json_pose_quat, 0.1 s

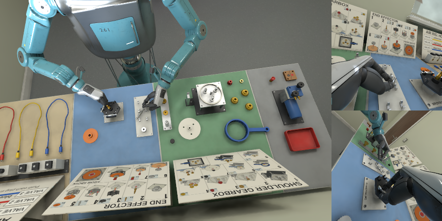R 424 -131 890, 25 10 -96, 54 81 23, 1, tips 15 35 124, 16 58 126, 7 44 67. L 469 67 873, 5 -81 -58, -100 -7 0, 0, tips 15 -37 124, 18 -49 125, 6 -44 68. Base. Camera 817 157 1734, -33 1 -94, 17 98 -5
{"right": {"position": [0.424, -0.131, 0.890], "rotation": [0.104, 0.294, 0.946, 0.087], "gripper": 0.001, "thumb": [0.015, 0.035, 0.124], "index": [0.016, 0.058, 0.126], "middle": [0.007, 0.044, 0.067]}, "left": {"position": [0.469, 0.067, 0.873], "rotation": [0.314, 0.649, -0.607, 0.336], "gripper": 0.000, "thumb": [0.015, -0.037, 0.124], "index": [0.018, -0.049, 0.125], "middle": [0.006, -0.044, 0.068]}, "base": [0.000, 0.000, 0.000]}

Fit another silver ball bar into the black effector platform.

{"right": {"position": [0.424, -0.131, 0.886], "rotation": [0.101, 0.293, 0.947, 0.088], "gripper": 0.000, "thumb": [0.016, 0.039, 0.123], "index": [0.016, 0.054, 0.125], "middle": [0.007, 0.044, 0.066]}, "left": {"position": [0.469, 0.068, 0.873], "thumb": [0.015, -0.041, 0.123], "index": [0.018, -0.051, 0.125], "middle": [0.006, -0.044, 0.069]}}
